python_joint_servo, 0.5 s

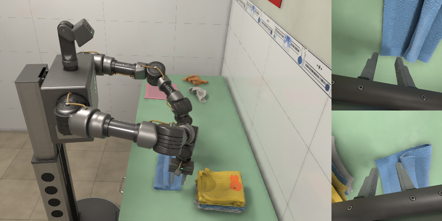R joints 91 27 -119 93 -63 6 78, 504 -230 831, -12 3 -99, -97 21 12, 38. L joints 88 -10 -119 60 -65 15 -119, 550 -11 831, -5 1 -100, -98 21 5, 36. Torso joints 752. Base. Camera 283 -1192 1838, 13 84 -53, 99 -14 3
right.servo_j([1.582, 0.474, -2.069, 1.626, -1.099, 0.105, 1.355])
right.gripper.move(0.038)
left.servo_j([1.536, -0.180, -2.077, 1.051, -1.139, 0.253, -2.070])
left.gripper.move(0.036)
torso.move(0.752)
base.move(0.000, 0.000, 0.000)

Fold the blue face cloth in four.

right.servo_j([1.652, 0.546, -2.042, 1.868, -1.138, -0.050, 1.504])
left.servo_j([1.614, -0.029, -2.006, 1.322, -1.153, 0.150, -1.979])
left.gripper.move(0.040)
